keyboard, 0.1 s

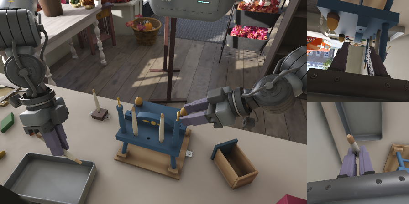R -242 424 286, 14 93 -33, 19 30 93, 12. L 92 389 370, -78 57 27, -33 0 -94, 40. Base. Camera 587, 0 68 73, 100 1 0

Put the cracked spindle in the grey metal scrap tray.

R> a9 f11 s1 i1 e3 l3 x11
